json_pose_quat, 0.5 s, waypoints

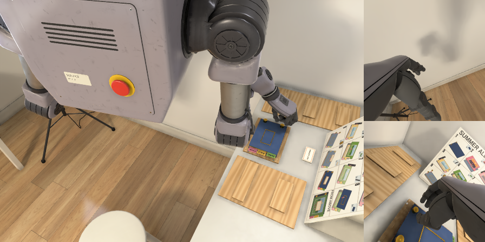R 416 -401 809, 0 -5 -100, -11 -99 5, 23, tips 15 28 123, 22 68 125, 5 65 124, -11 40 65, -27 37 59. L 487 386 893, 0 0 -100, -100 0 0, 96, tips 15 12 123, 26 -105 124, 5 -106 125, -16 -106 122, -40 -102 103. Base. Camera -405 -270 1619, 65 23 -73, 29 -96 -5
{"right": {"position": [0.416, -0.401, 0.809], "rotation": [0.024, 0.998, -0.056, -0.001], "gripper": 0.023, "thumb": [0.015, 0.028, 0.123], "index": [0.022, 0.068, 0.125], "middle": [0.005, 0.065, 0.124], "ring": [-0.011, 0.040, 0.065], "little": [-0.027, 0.037, 0.059]}, "left": {"position": [0.487, 0.386, 0.893], "rotation": [0.000, -0.707, 0.707, -0.001], "gripper": 0.096, "thumb": [0.015, 0.012, 0.123], "index": [0.026, -0.105, 0.124], "middle": [0.005, -0.106, 0.125], "ring": [-0.016, -0.106, 0.122], "little": [-0.040, -0.102, 0.103]}, "base": [0.000, 0.000, 0.000]}

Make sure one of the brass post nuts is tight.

{"right": {"position": [0.423, -0.406, 0.808], "rotation": [0.025, 0.999, -0.039, -0.001], "gripper": 0.026, "thumb": [0.015, 0.027, 0.124], "middle": [0.005, 0.067, 0.125], "ring": [-0.011, 0.040, 0.066], "little": [-0.027, 0.038, 0.060]}}
